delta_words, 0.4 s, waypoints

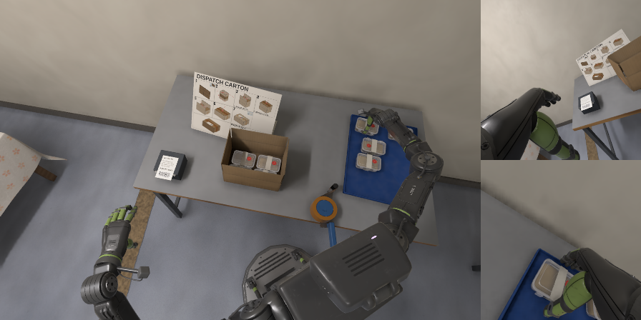R 642 1122 744, 0 100 0, 36 0 93, 90, tips 15 -6 124, 21 99 126, 4 99 126, -13 100 122, -28 100 105. L -349 854 171, -3 91 41, 7 41 -91, 96, tips 15 13 123, 21 -105 124, 4 -106 125, -13 -107 122, -28 -104 102. Base. Camera 1977, 0 90 43, 100 0 0

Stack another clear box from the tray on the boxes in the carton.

R left 1 down 12 tipaway 0 close 34t500517500i501484500m500484500r500484500l500485504 L right 0t500500500i500500500m500500500r500500500l500500500
